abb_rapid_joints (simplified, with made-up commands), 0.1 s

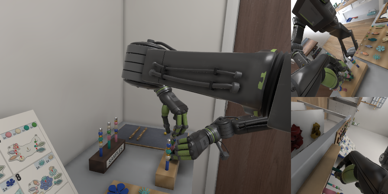R joints 70 -2 -101 56 -14 36 4, 483 248 70, 46 81 -37, -87 49 1, 0, tips 17 35 124, 17 56 126, 7 45 63, -10 43 56, -22 42 51. L joints 95 36 -104 61 130 -103 -122, 487 250 154, -1 1 -100, 85 53 0, 17, tips 14 -31 124, 23 -61 125, 6 -65 125, -10 -42 58, -22 -41 52. Torso joints 473. Base. Camera -65 479 404, 95 -22 -21, -22 -97 3
T_ROB_R: MoveAbsJ [69.7,-1.5,-100.7,56.3,-14.4,35.8,3.8], v10, fine, tool0;
T_ROB_R: g_MoveTo 0.0;
T_ROB_R: Set_thumb [16.6,35.4,124.4];
T_ROB_R: Set_index [17.1,55.7,125.5];
T_ROB_R: Set_middle [6.7,44.5,62.9];
T_ROB_R: Set_ring [-10.5,42.9,55.7];
T_ROB_R: Set_little [-22.1,41.7,50.9];
T_ROB_L: MoveAbsJ [94.9,36.1,-104.1,61.4,129.5,-103.0,-122.0], v10, fine, tool0;
T_ROB_L: g_MoveTo 17.3;
T_ROB_L: Set_thumb [14.4,-30.8,124.0];
T_ROB_L: Set_index [23.4,-61.4,124.7];
T_ROB_L: Set_middle [6.1,-64.8,124.9];
T_ROB_L: Set_ring [-10.2,-41.8,57.6];
T_ROB_L: Set_little [-22.3,-40.7,52.1];
Set_torso [472.7];
Set_base [0.0,0.0,0.0];

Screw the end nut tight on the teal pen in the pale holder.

T_ROB_R: MoveAbsJ [69.7,-1.4,-100.7,56.4,-14.5,35.7,3.8], v20, fine, tool0;
T_ROB_R: Set_thumb [18.7,49.7,119.3];
T_ROB_R: Set_index [18.4,41.6,120.4];
T_ROB_R: Set_middle [6.7,44.5,62.8];
T_ROB_R: Set_ring [-10.3,42.7,55.7];
T_ROB_R: Set_little [-21.6,41.8,51.1];
T_ROB_L: MoveAbsJ [95.7,43.9,-104.2,68.8,133.8,-90.1,-102.9], v400, fine, tool0;
T_ROB_L: g_MoveTo 20.4;
T_ROB_L: Set_thumb [14.6,-29.3,124.1];
T_ROB_L: Set_index [23.2,-64.9,125.7];
T_ROB_L: Set_middle [6.1,-65.2,125.4];
T_ROB_L: Set_ring [-10.2,-40.8,63.6];
T_ROB_L: Set_little [-21.3,-39.7,57.1];
Set_base [0.1,-0.2,0.0];
